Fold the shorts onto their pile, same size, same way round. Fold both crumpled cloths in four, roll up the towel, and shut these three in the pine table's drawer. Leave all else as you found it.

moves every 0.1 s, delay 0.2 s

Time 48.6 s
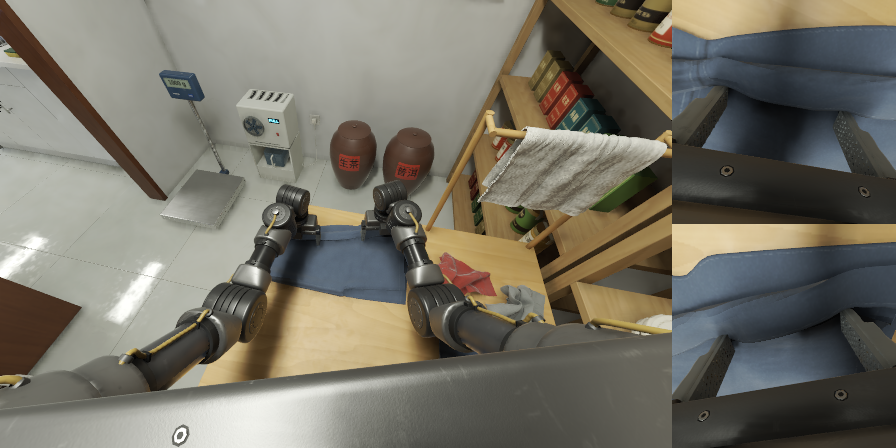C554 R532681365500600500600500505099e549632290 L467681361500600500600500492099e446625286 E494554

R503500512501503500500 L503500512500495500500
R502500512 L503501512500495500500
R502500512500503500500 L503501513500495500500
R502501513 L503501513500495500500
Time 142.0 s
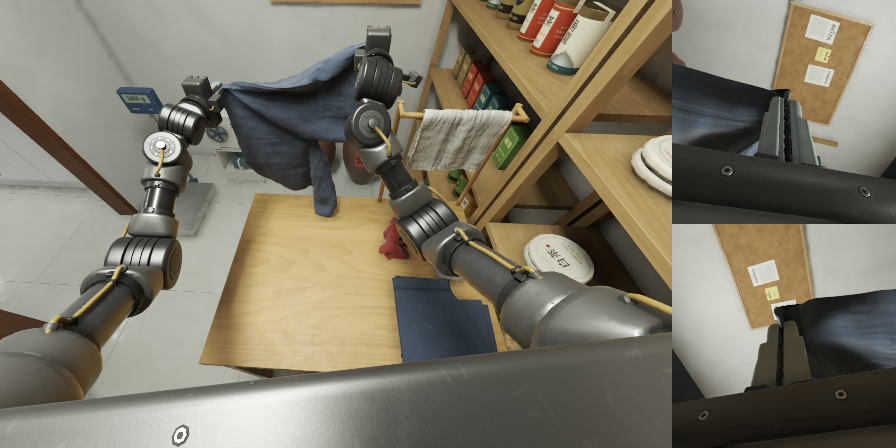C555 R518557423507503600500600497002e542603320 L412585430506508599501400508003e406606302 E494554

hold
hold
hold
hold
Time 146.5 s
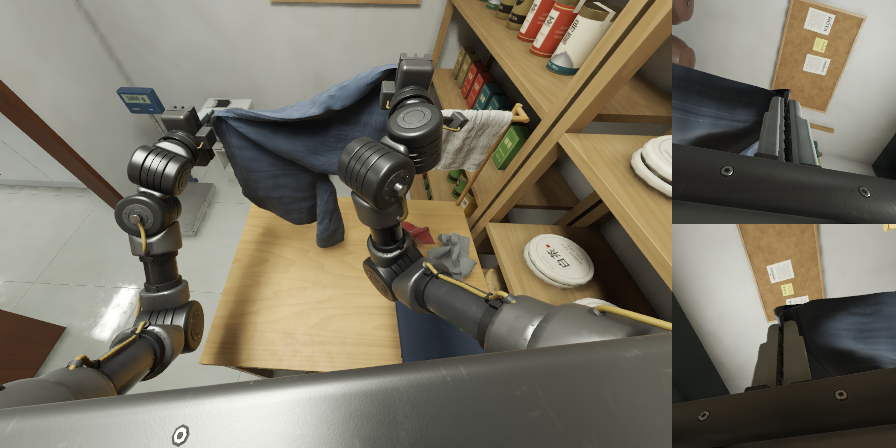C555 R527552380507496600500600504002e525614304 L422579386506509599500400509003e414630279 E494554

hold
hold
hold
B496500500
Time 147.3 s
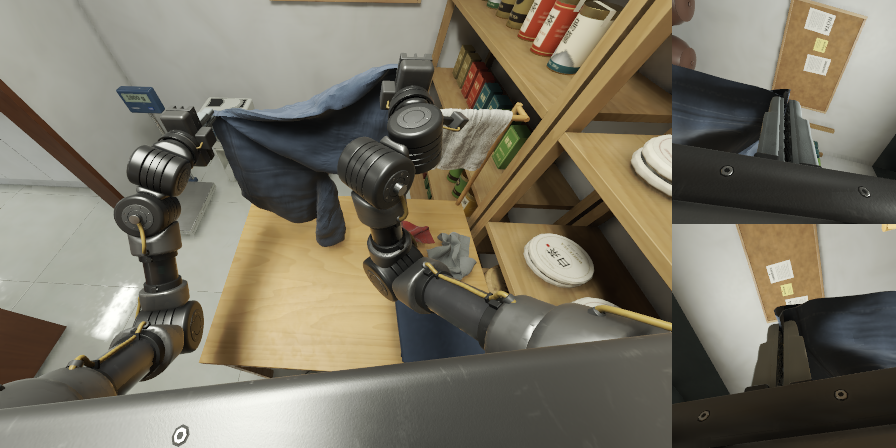C555 R527552380507496600500600504002e525614303 L422580386506509599500400509003e414630277 E494554

B444500498
B437500498
B432500498
B430500498
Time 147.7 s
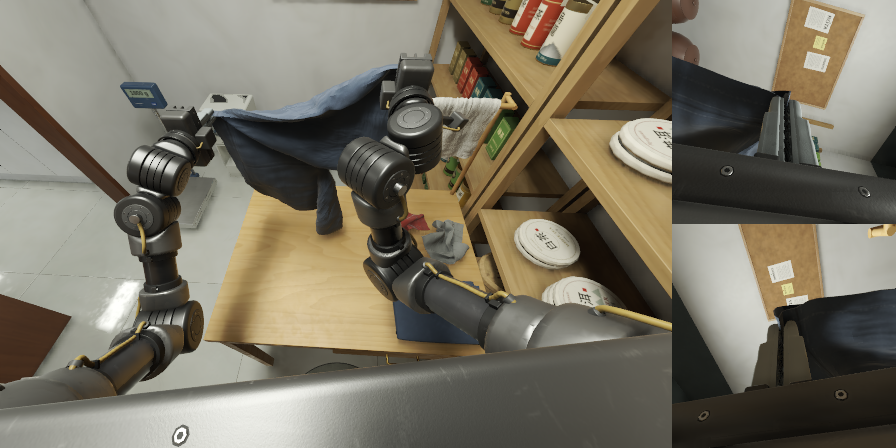C555 R527552380507496600500600504002e526614300 L422579386506509599500400509003e414630275 E494554

B430500498
B431500499
B435500499
B440500499
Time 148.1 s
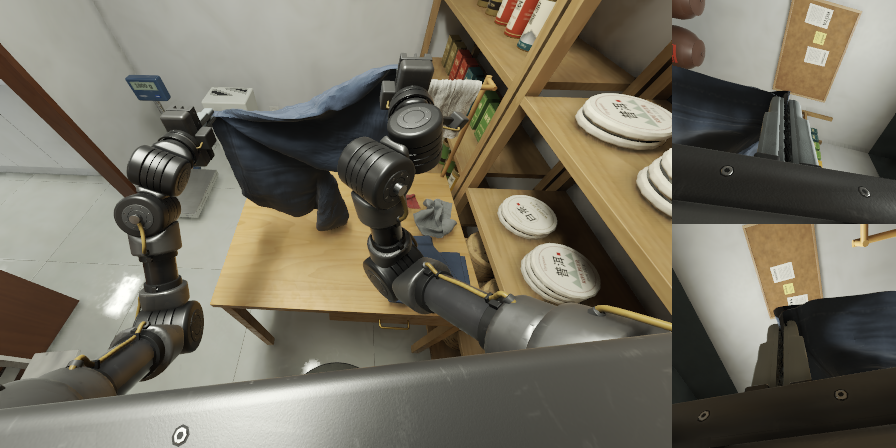C555 R527552380507496600500600504002e525614304 L422579386506509599500400509003e414630279 E494554

R500500501 B448500499
B458500499
B468500499
B480500500
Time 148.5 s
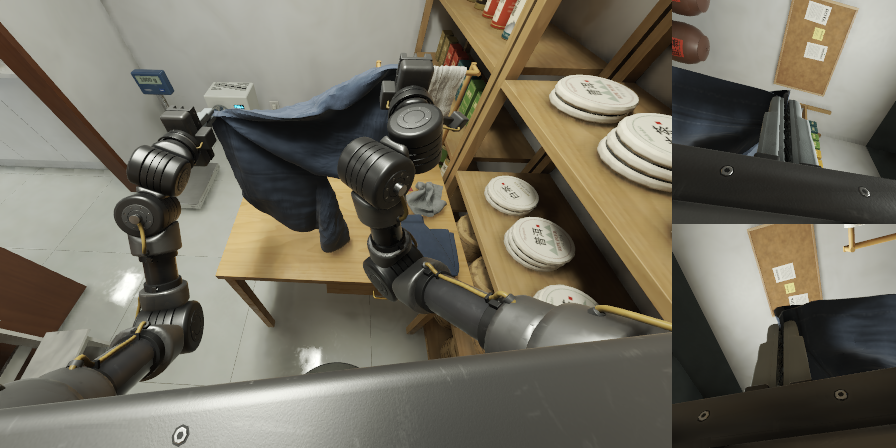C554 R527551380507496600500600504002e525614305 L422579386506508599500400508003e413630280 E494554

hold
hold
hold
hold
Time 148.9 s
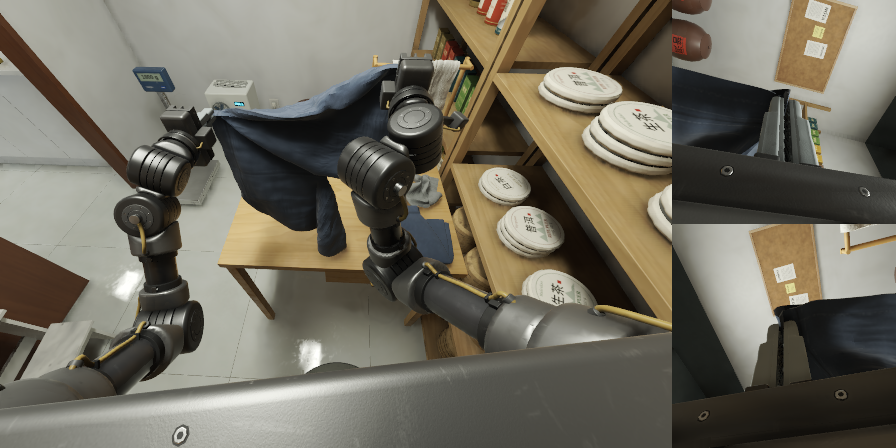C554 R527551380507496600500600504002e525614305 L422579386506508599500400508003e413630280 E494554

hold
hold
hold
hold
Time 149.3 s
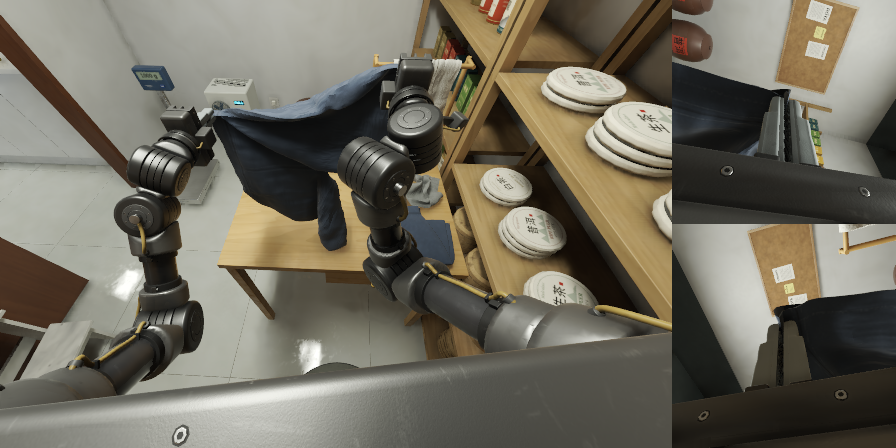C555 R527552380507496600500600504002e525614303 L422579386506509599500400509003e414630278 E494554

hold
hold
R500500499
R500503498e500504500 L500503498e500504500
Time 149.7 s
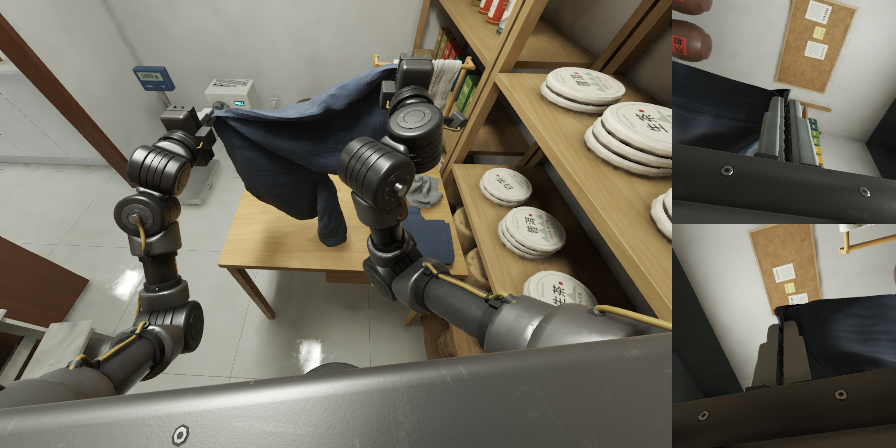C555 R527552380507496600500600504002e525614304 L422579386506509599500400509003e414630278 E494554

R500511499e500512500 L500511499e500512500
R501521500e501521500 L500521500e500521499
R501528501e504528499 L500528501e501526498
R500531500e505531497 L500531500e502528496
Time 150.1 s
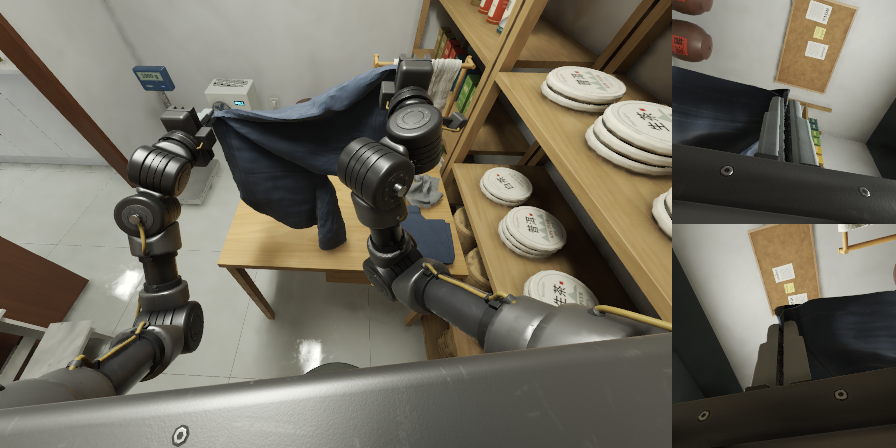C554 R527552380507496600500600504002e525615304 L422579386506509599500400509003e413631279 E494554

R500527499e503528498 L500527499e502526498
R500523498e500524500 L500522499e501524500
R500517499e495518504 L500516499e499521504
Re495510504 L500510500e498514504
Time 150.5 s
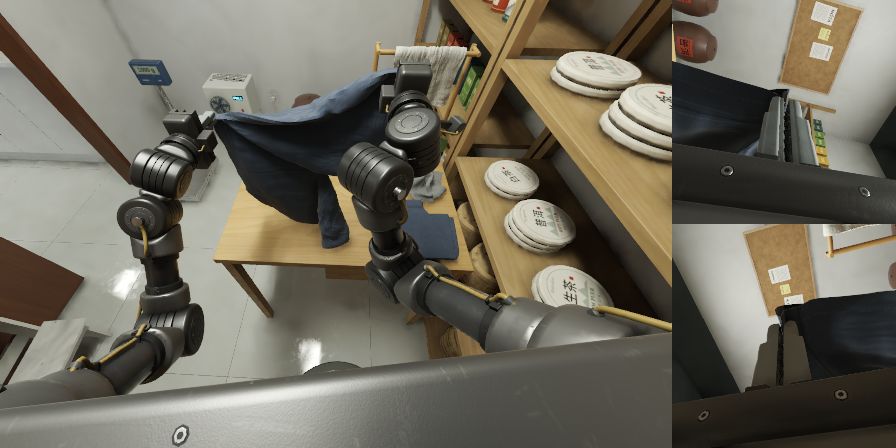C555 R527553380507496600500600504002e526616303 L422581386506509599500400509003e414631277 E494554

R500503500 Le499505503
hold
hold
hold
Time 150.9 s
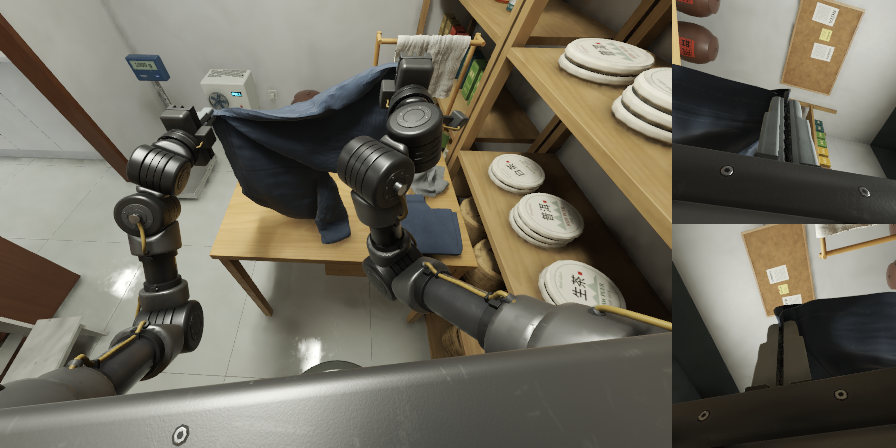C555 R527551380507496600500600504002e525614304 L422579386506509599500400509003e414629278 E494554

hold
L500500500
hold
hold
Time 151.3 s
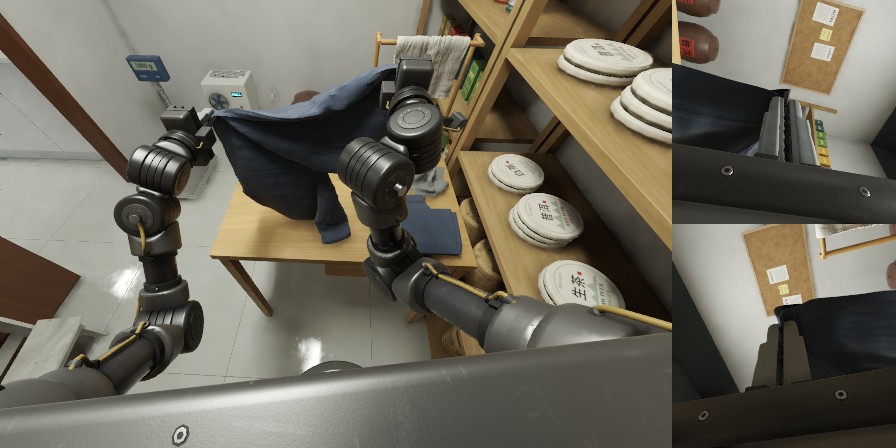C555 R527552380507496600500600504002e525614304 L422579386506509599500400509003e414630279 E494554

hold
hold
hold
hold
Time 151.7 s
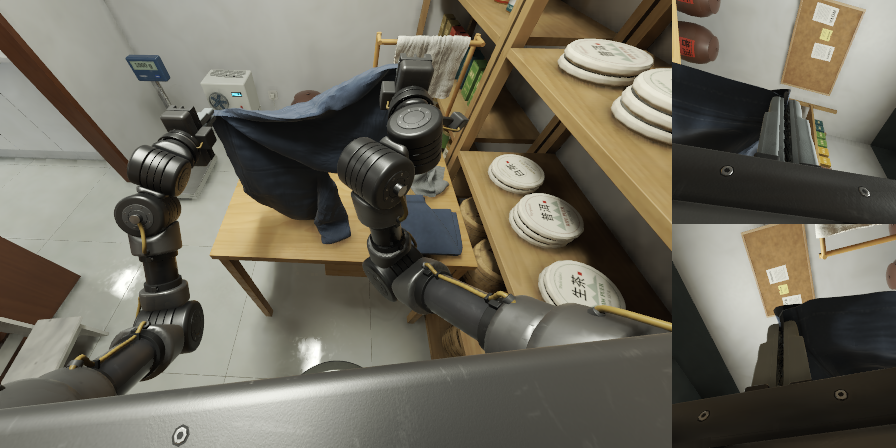C555 R527552380507496600500600504002e525614304 L422579386506509599500400509003e414630279 E494554

hold
hold
hold
hold
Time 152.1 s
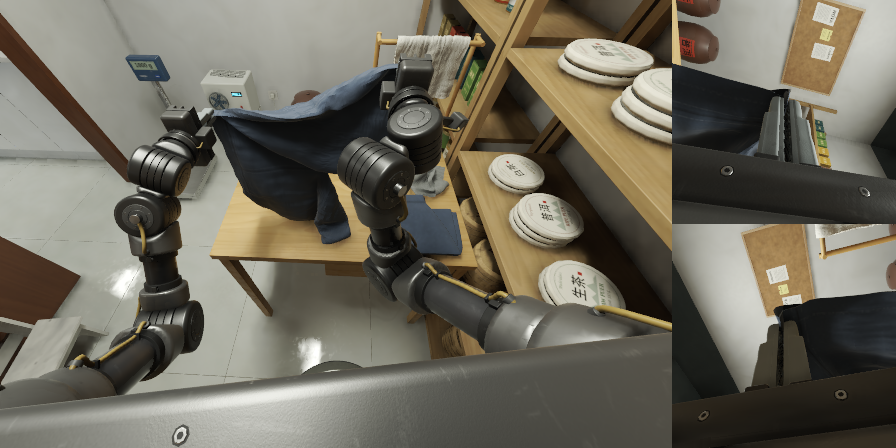C555 R527552380507496600500600504002e525614304 L422579386506509599500400509003e414630279 E494554

hold
hold
hold
hold
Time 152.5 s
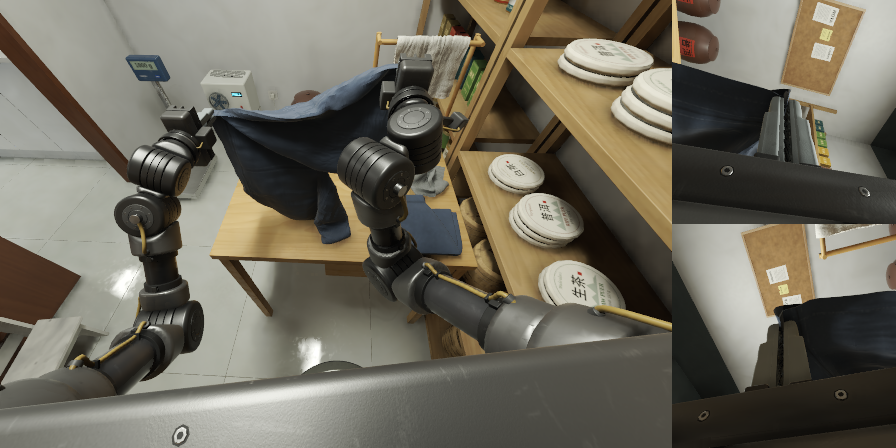C555 R527552380507496600500600504002e525614304 L422579386506509599500400509003e414630279 E494554

hold
hold
hold
hold
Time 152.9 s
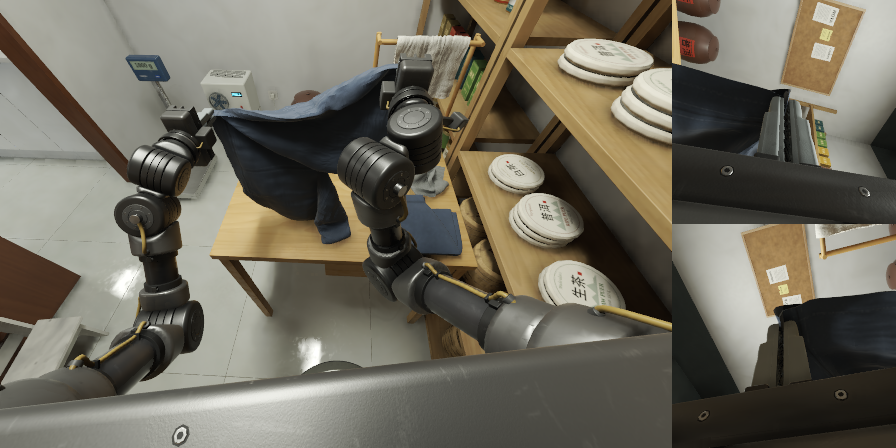C555 R527552380507496600500600504002e525614304 L422579386506509599500400509003e414630279 E494554

hold
hold
hold
hold
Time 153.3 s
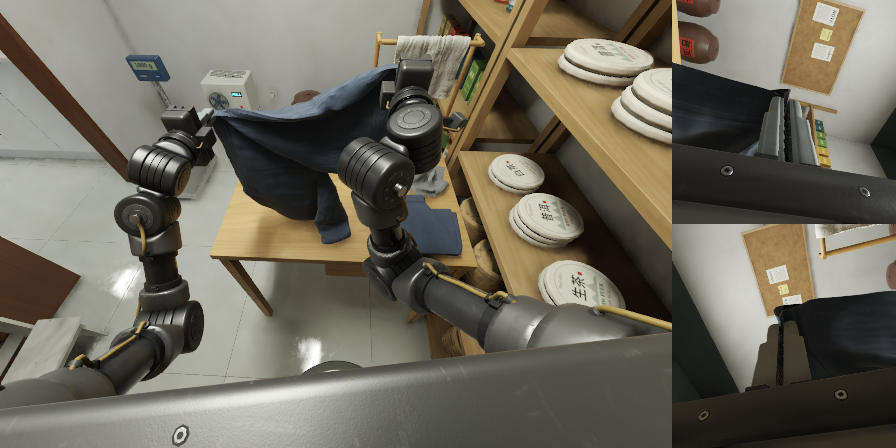C555 R527552380507496600500600504002e525614304 L422579386506509599500400509003e414630279 E494554

hold
hold
hold
hold
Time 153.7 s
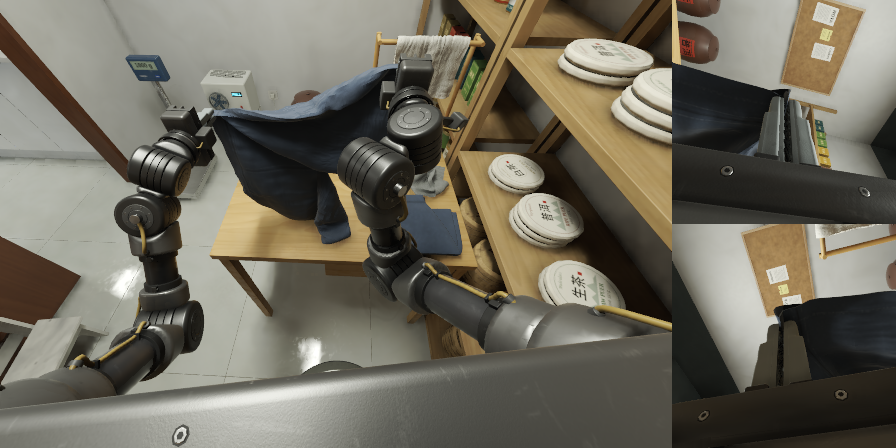C555 R527552380507496600500600504002e525614304 L422579386506509599500400509003e414630279 E494554

hold
hold
hold
hold
hold
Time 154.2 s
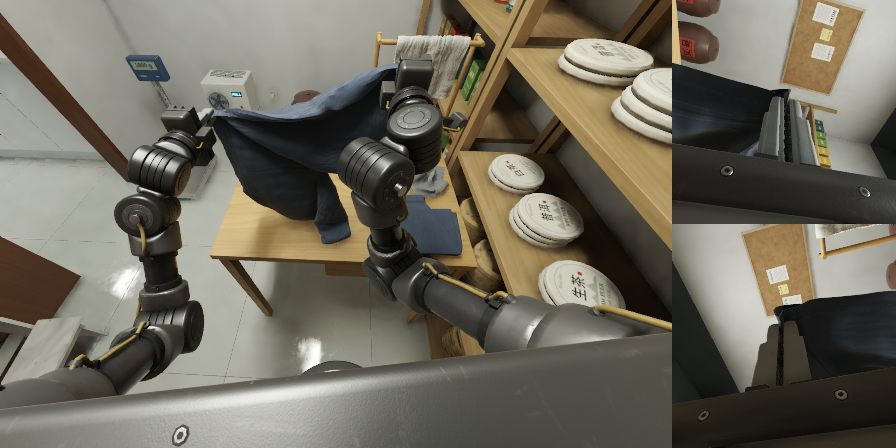C555 R527552380507496600500600504002e525614304 L422579386506509599500400509003e414630279 E494554

R501503499500499501500 L501503499499500501500
R502508498499498503500 L502508499498500502500
R503515496498496506500 L505516498496500503500
R504521494497494509500 L507522497495499504500
R505528492496493511500e513519484 L509529496494499505500
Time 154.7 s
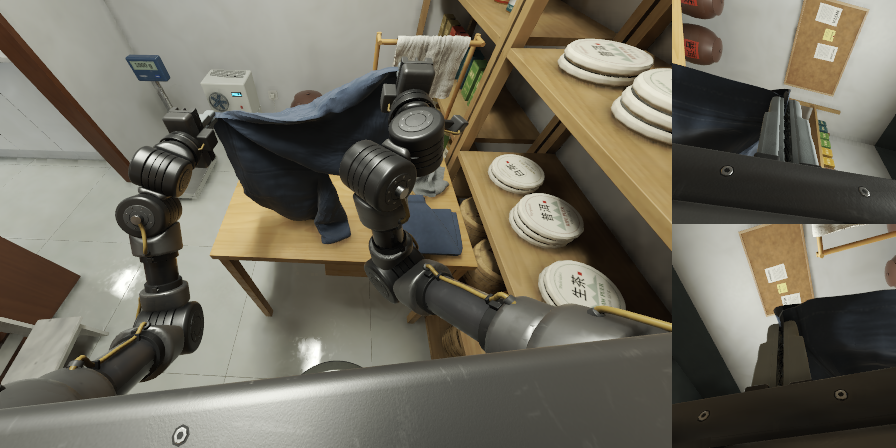C555 R528554380505497600498600503002e526615303 L422581386506511599501401511003e414630278 E494554

R506532490495491513500e515525477 L510534496492499507500
R506535488495490514500e524529470 L510537495491499507500
R505534488495490514500e551533475 L509536495491499507500
R505531488496491513500e583527483 L509534494492499507500
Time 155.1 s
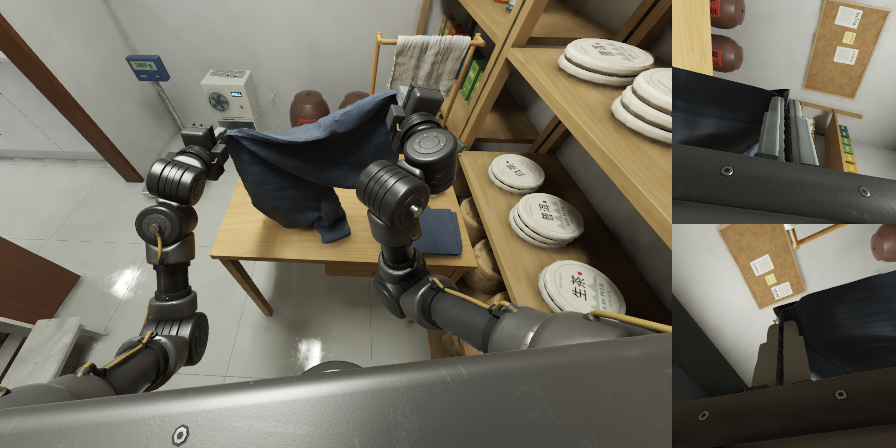C555 R529564377495503600483598496002e530622298 L426592385504520598508402520003e416633274 E494554

R504527489496492512500e613515494 L509530495492500506500
R505529488495493510500e617502496 L509530495491500505500
R506532487494495506500e593496492 L508532495490500503500
R506535485492497503500e556499486 L508535493488500502500
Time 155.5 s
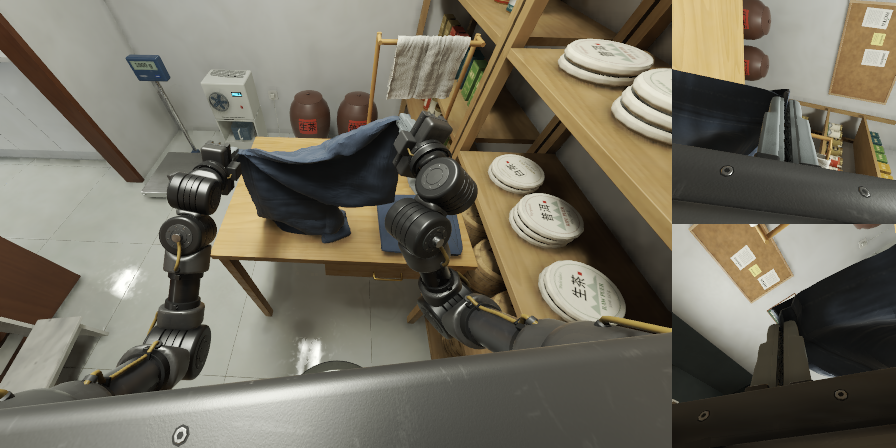C555 R531576373484507598468594488002e556632291 L429605383501531595516406530003e418635270 E494554

R505534484491498500500e520507479 L507536491487500501500
R505533484491500498500e495514473 L507535490486501500500
R507535484491501497500e479519468 L507536490485501499500
R508535483491501497500e472519465 L508535490485501498500
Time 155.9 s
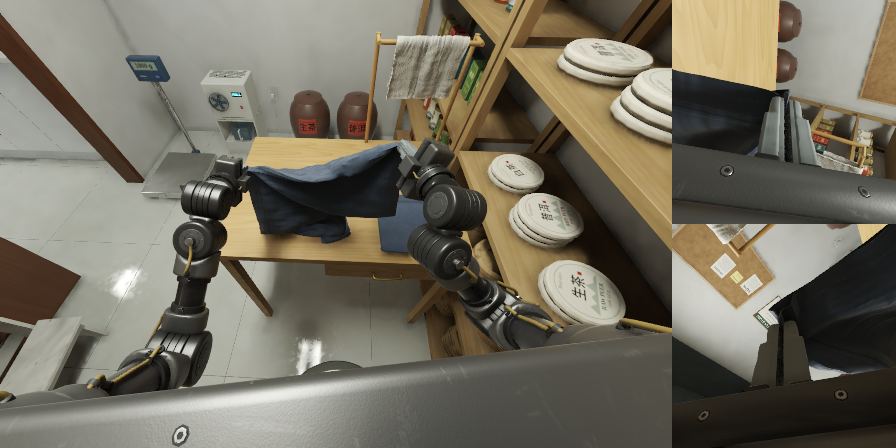C555 R533589367479517596465591477002e580632286 L432618380500545589518412544003e418636268 E494554

R509535482490501497500e467519463 L508536489485500499500
R508533482491501497500e465516463 L508532488486501499500
R506528484492501498500e466512467 L505528489488501500500
R504523487494501498500e470510473 L504522491491501499500
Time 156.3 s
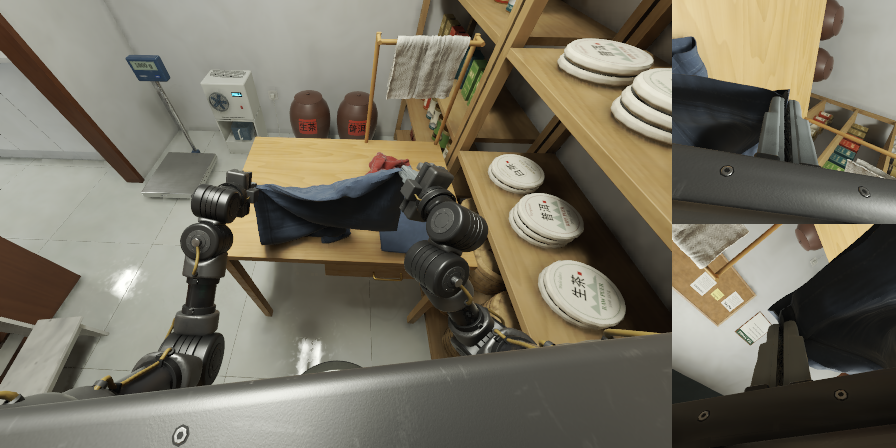C555 R536602361481529594469589466002e572639273 L435632376502561579518422560003e424638266 E494554

R504516491495501499500e477506480 L503516494493500500500
R503511495e485503487 L503510497
R502506497 L501504499497500500500
hold
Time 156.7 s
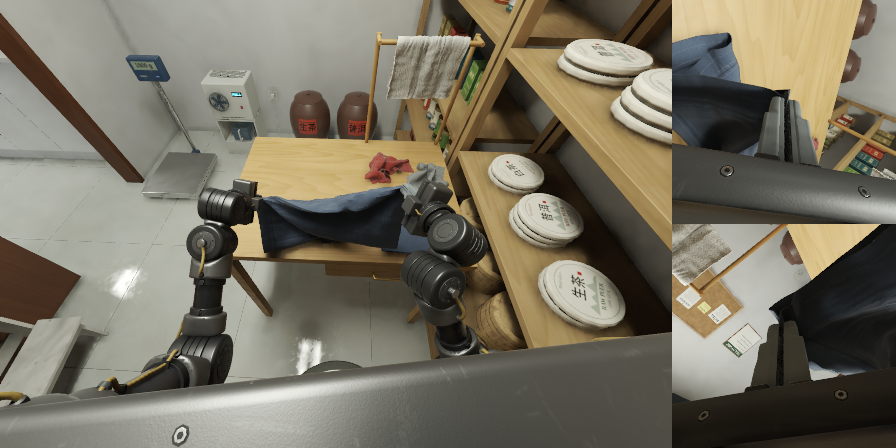C555 R538610356483536591470587460002e562643263 L437640373503570572518429568003e429638266 E494554

hold
hold
R500499500
hold
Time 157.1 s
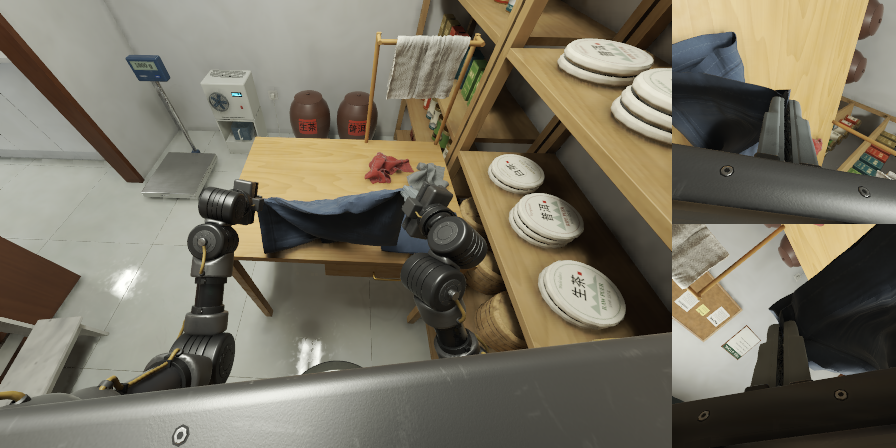C555 R538611355483537591470586459002e561643261 L437640373504571570518430569003e430638266 E494554

R500499500499500500500 B502500500
B509500501
B519500503
L499502502 B529500505
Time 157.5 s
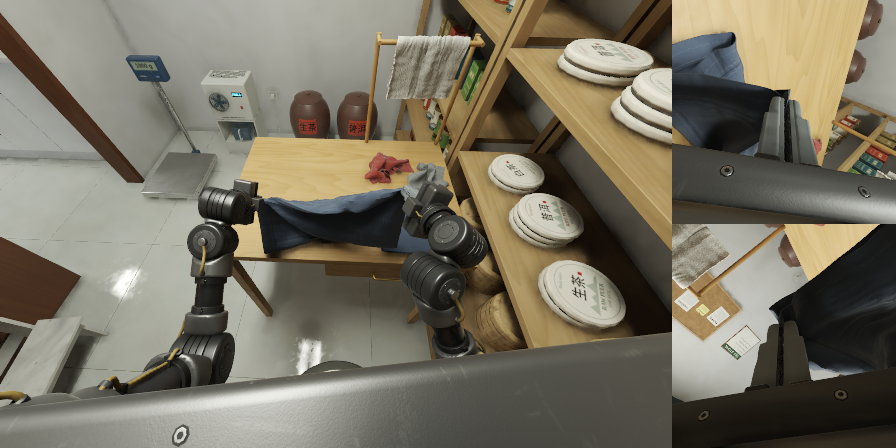C554 R538611356483537591470586459002e559643261 L437640373504571571518430569003e429638266 E494554

R500503505e518500504 B538500507
Re519500504 B547500509
B555501510
B560501511
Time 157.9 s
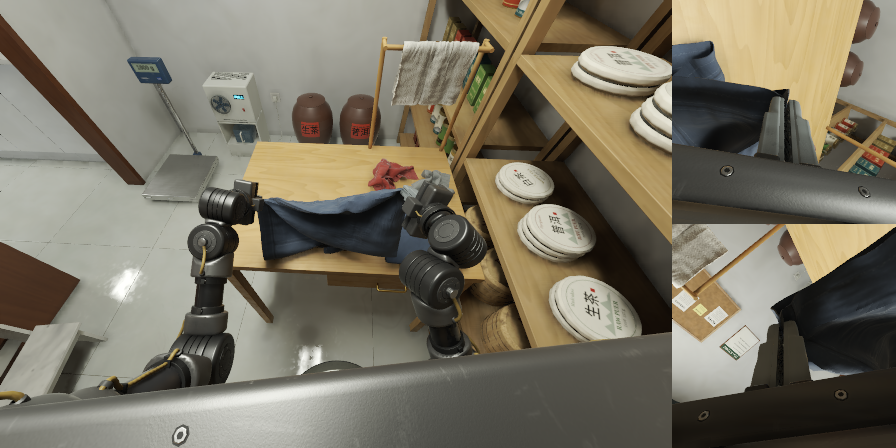C554 R538611356483537591470586459002e557644258 L437641373504571571518430569003e430638264 E494554

B565501510
L499500500 B570501510
B572501511
R500500501500500500500 B574501511
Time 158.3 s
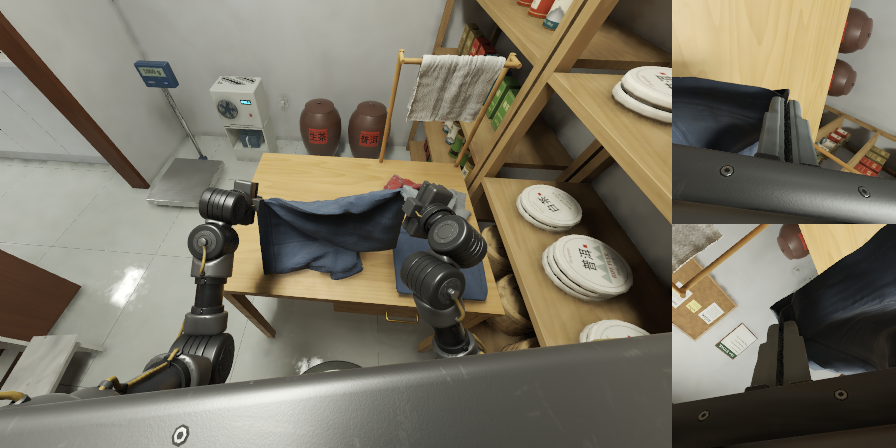C554 R538611356483538591470586459002e559643261 L437641373504571571518430569003e430638266 E494554

R500500500 B575501511
B573501511
B569501510
B565500510
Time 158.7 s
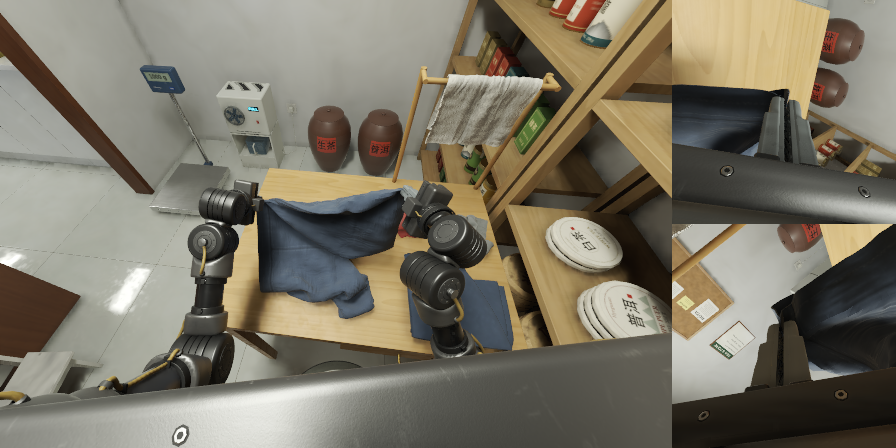C555 R538611356483538591470586459002e559643257 L437641373504571570518430569003e430638262 E494554

B560500509
B554500509
B546500509
B538500506
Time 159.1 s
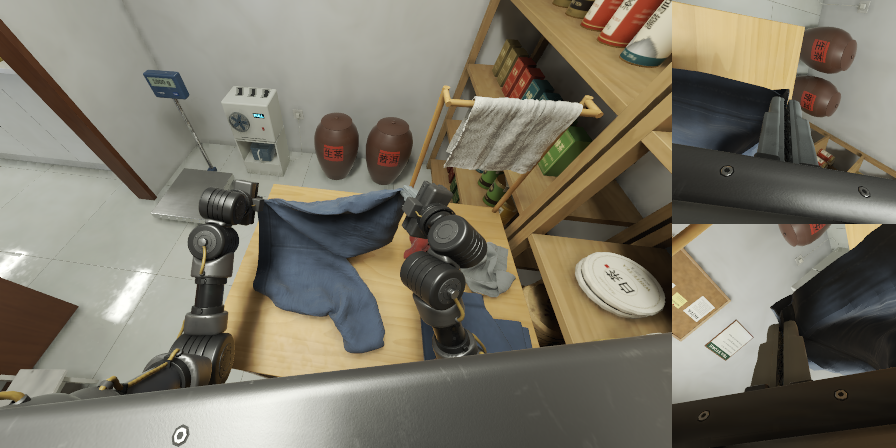C555 R538611355483538591470586459002e560643257 L437641373504571570518430569003e430638263 E494554

B528500505
B518500504
B509500502
hold
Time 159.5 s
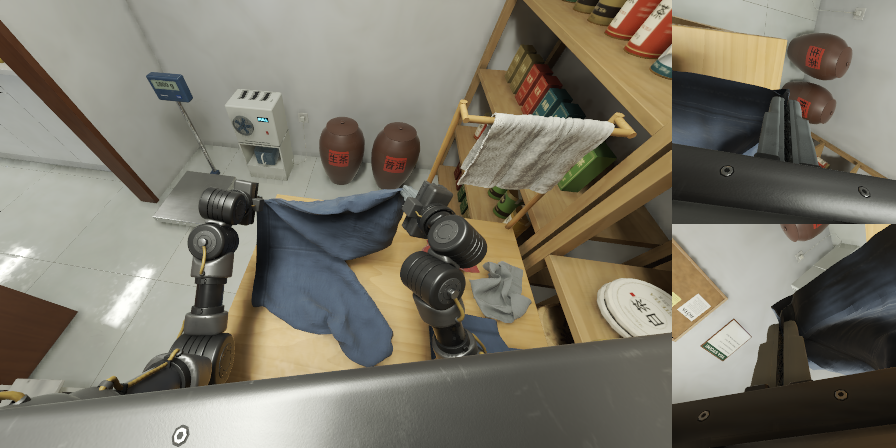C555 R538611355483538591470586459002e560643260 L437641373504571570518430570003e430638265 E494554

hold
hold
hold
hold
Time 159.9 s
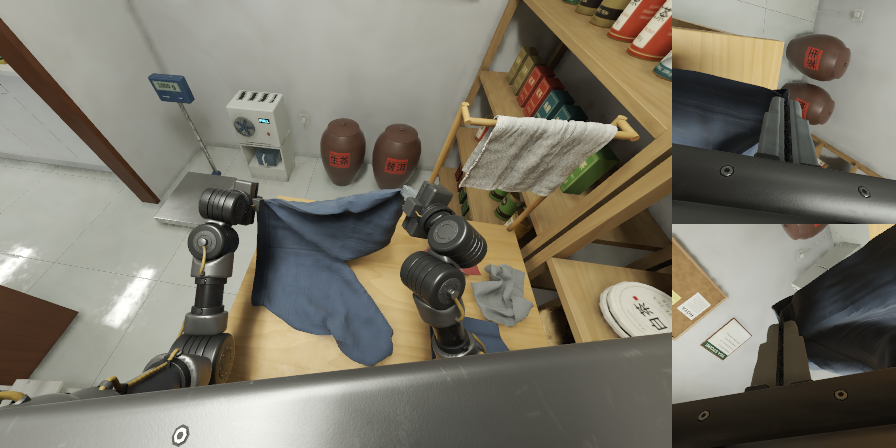C554 R538611356483538591470586459002e560643261 L437641373504571570518430569003e430638266 E494554

hold
hold
hold
hold
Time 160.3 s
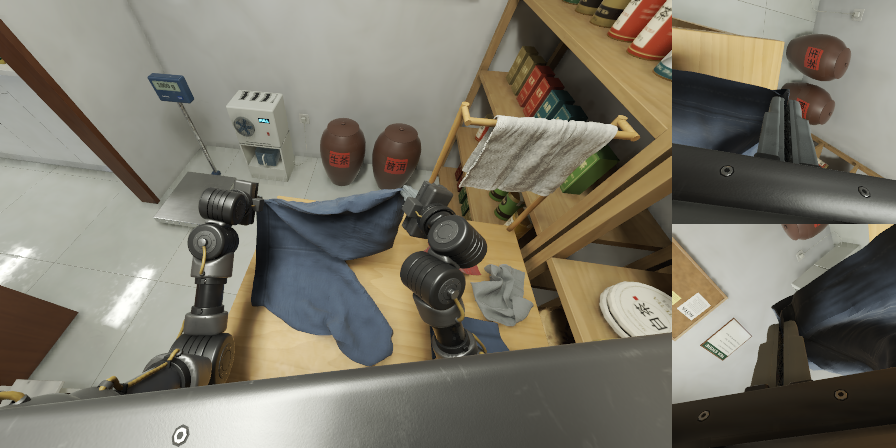C555 R538611356483538591470586459002e560643261 L437641373504571570518430569003e430638266 E494554

hold
hold
hold
hold
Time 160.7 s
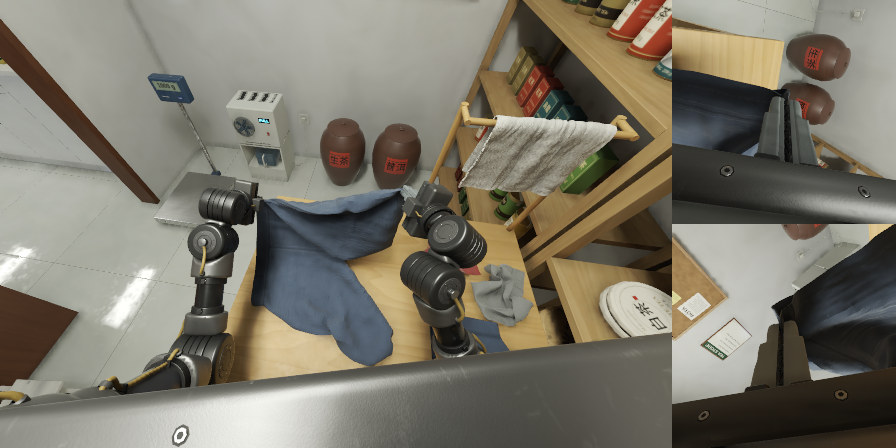C555 R538611356483538591470586459002e560643261 L437641373504571570518430569003e430638266 E494554

hold
hold
hold
hold
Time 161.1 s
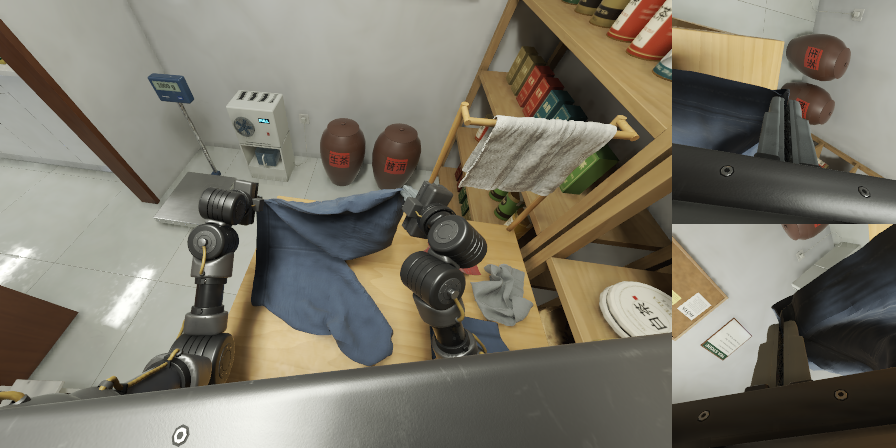C555 R538611356483538591470586459002e560643261 L437641373504571570518430569003e430638266 E494554

hold
hold
hold
hold
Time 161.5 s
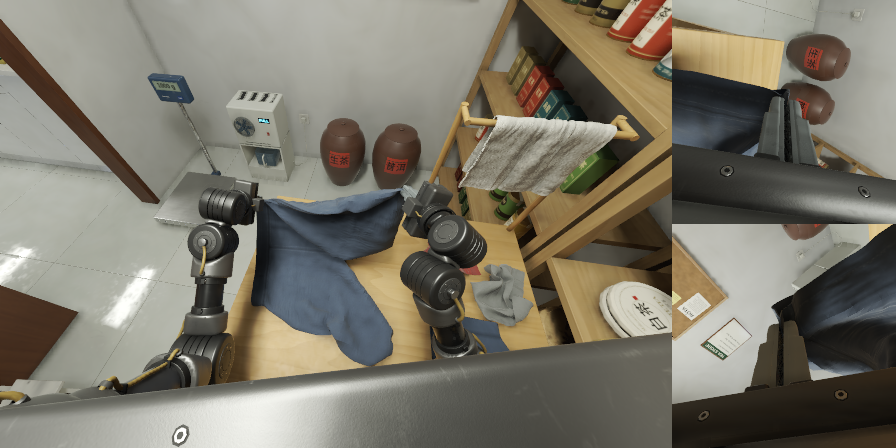C555 R538611356483538591470586459002e560643261 L437641373504571570518430569003e430638266 E494554

hold
hold
hold
hold
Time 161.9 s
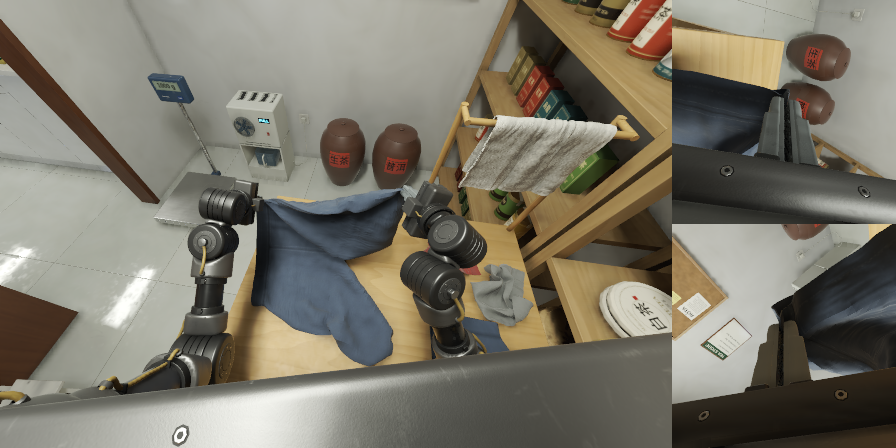C555 R538611356483538591470586459002e560643261 L437641373504571570518430569003e430638266 E494554

hold
hold
hold
hold
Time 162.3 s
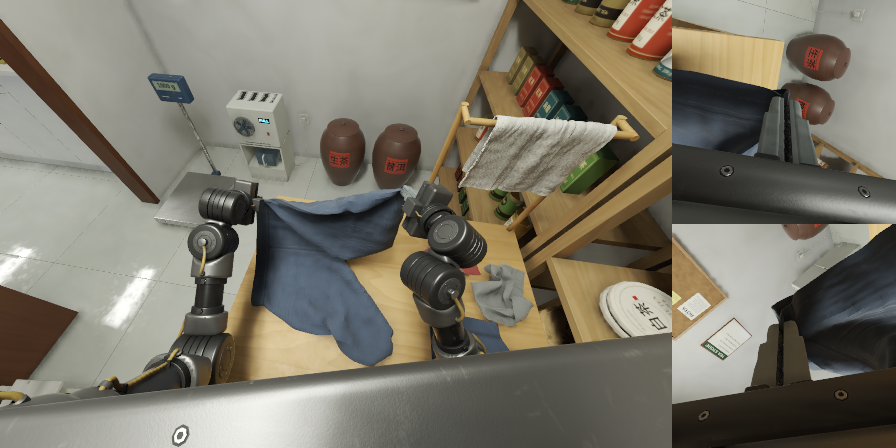C555 R538611356483538591470586459002e560643261 L437641373504571570518430569003e430638266 E494554

hold
hold
hold
hold
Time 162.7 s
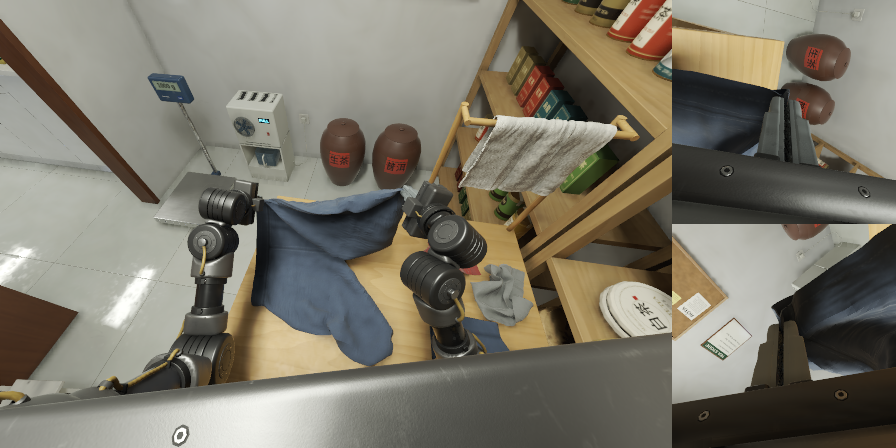C555 R538611356483538591470586459002e560643261 L437641373504571570518430569003e430638266 E494554

hold
hold
hold
hold
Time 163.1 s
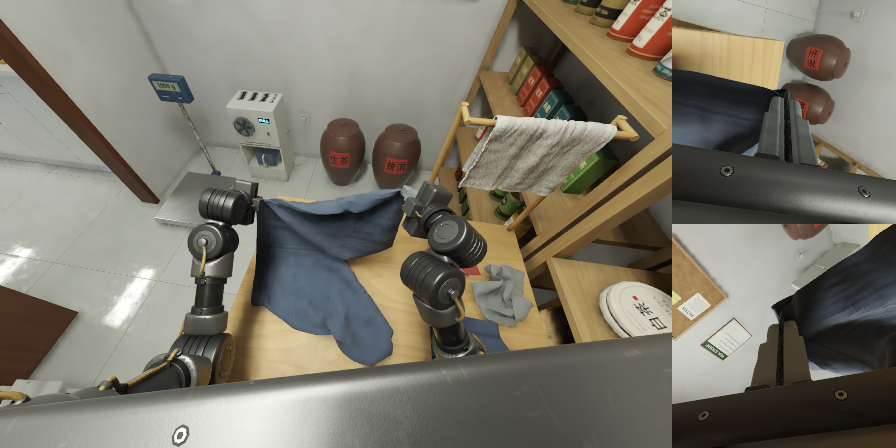C555 R538611356483538591470586459002e560643261 L437641373504571570518430569003e430638266 E494554

hold
hold
hold
B498500500
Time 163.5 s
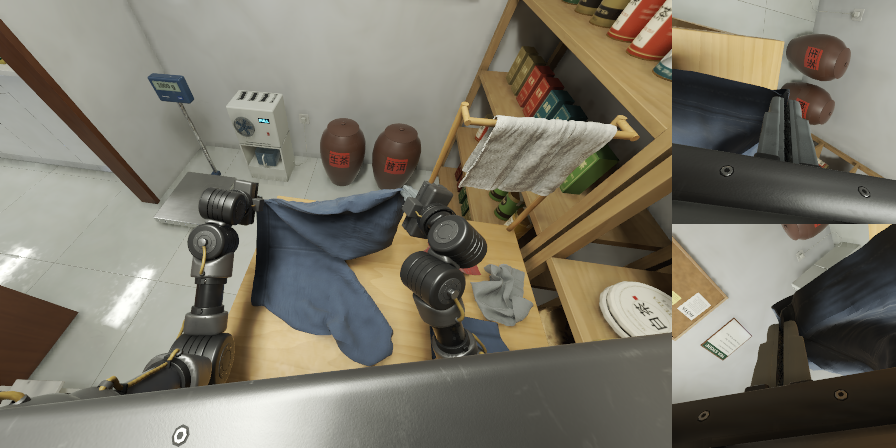C555 R538611356483538591470586459002e560643261 L437641373504571570518430569003e430638266 E494554

B489500500
B474500500
B459500500
B451500500
B451500500
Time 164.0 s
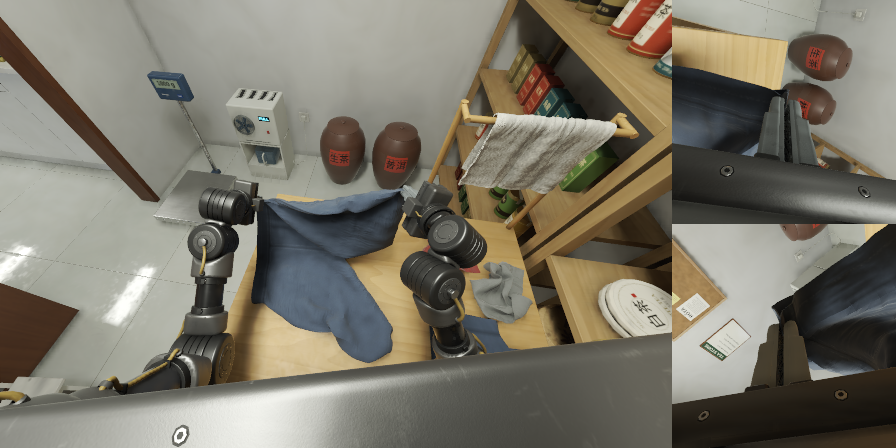C555 R538612355483538591470586458002e560643256 L437642372504571570518431570003e430638261 E494554

B461500500
B478500500
hold
hold
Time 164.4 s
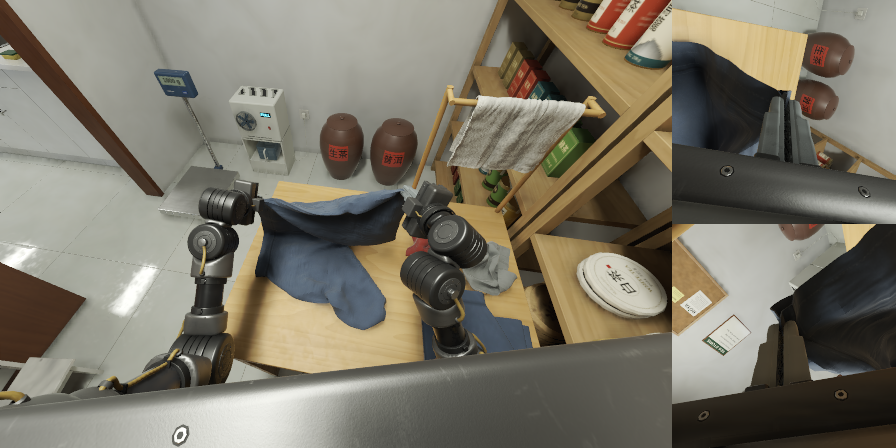C554 R538610356483537591470586459002e560644263 L437640374504570571518430569003e429638268 E494554

hold
hold
hold
hold
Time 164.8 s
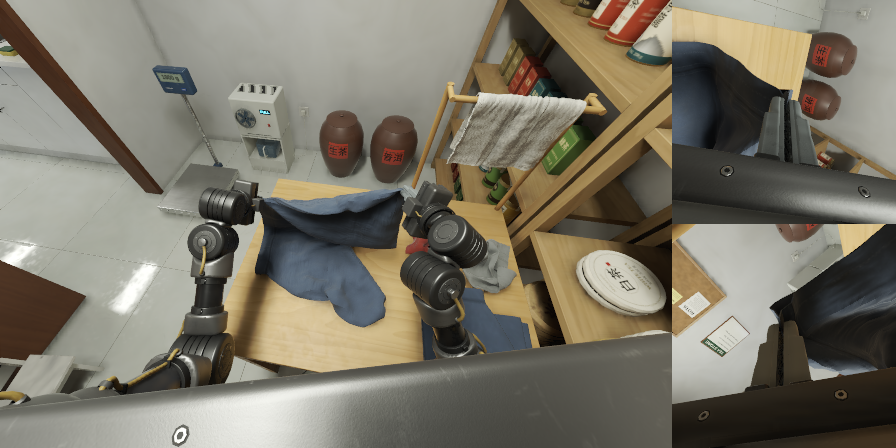C555 R538612355483538591470586459002e560643259 L437641373504571570518430570003e430638265 E494554

hold
hold
hold
hold
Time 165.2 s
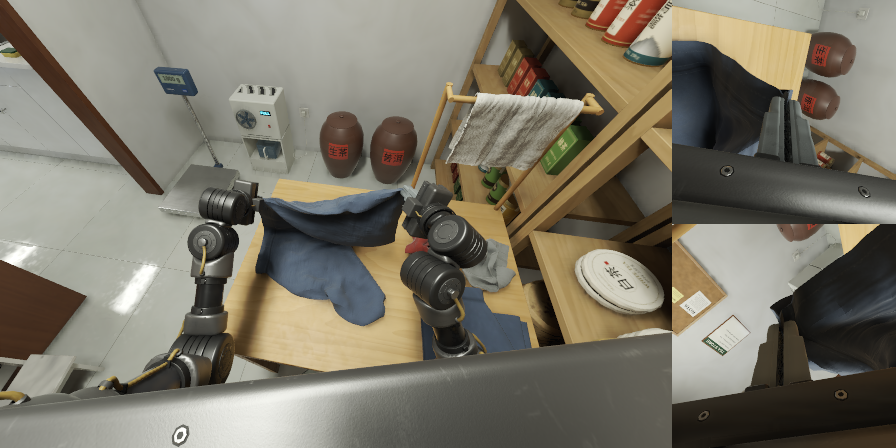C555 R538611356483538591470586459002e560643261 L437641373504571570518430569003e429638266 E494554

hold
hold
hold
R498503501499500500500 L498503500
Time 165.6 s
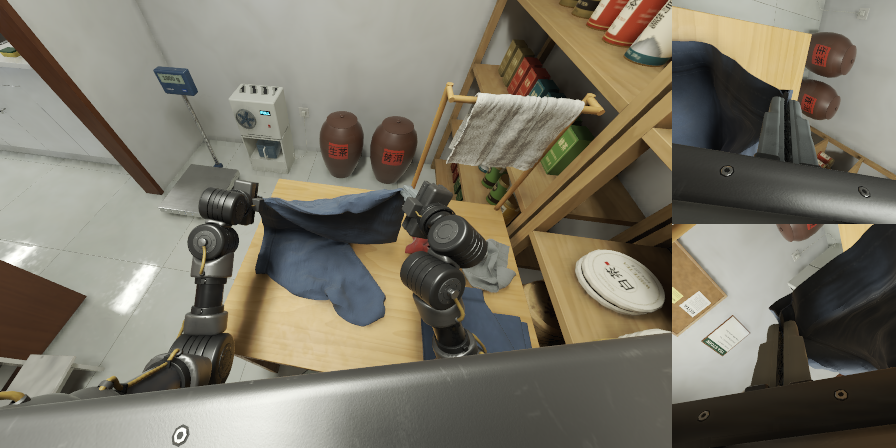C554 R538611356483538591470586459002e560643261 L437641373504571571518430569003e429638266 E494554

R497507501 L497507499499500500500
R494512502497499501500 L494512498499499501500
R494516502496498501500e566489520 L493516498498499501500
R493519503496498501500e565484523 L492518498498499502500
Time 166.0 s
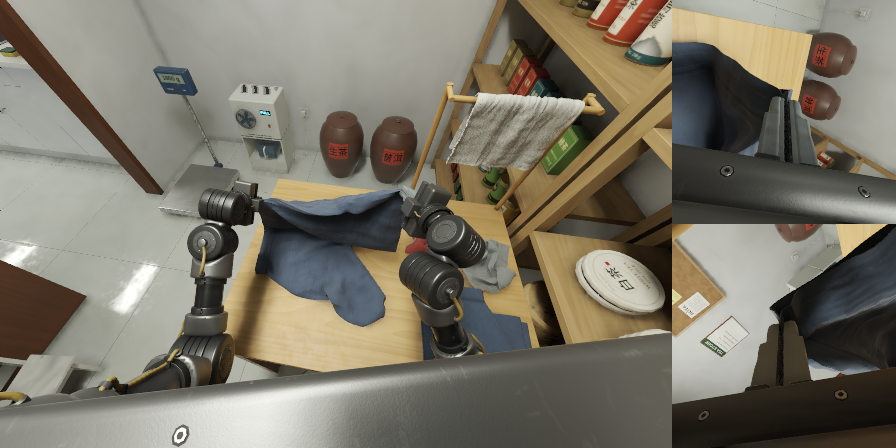C555 R537612356483538591470586458002e561643261 L436642373504571570518430570003e430638266 E494554

R493520503496498501500e562479522 L492519498
R492519503496498501500e553478521 L490519498498499501500
R491517502496498501500e545478520 L490518498498499501500
R492515501496499501500e533481517 L492514498
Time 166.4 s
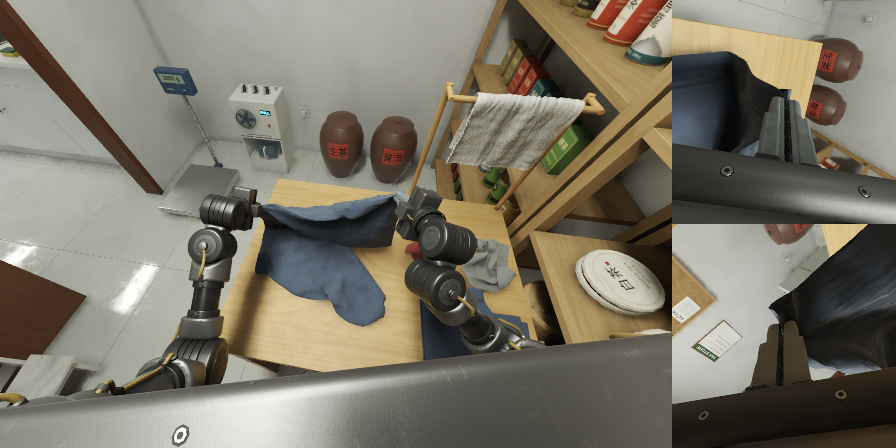C555 R535619357481542589470584454002e583639268 L433648372501573569518432571003e426639263 E494554

R495511500497499501500e524485512 L495511498499500501500
R497506500e513491507
hold
hold
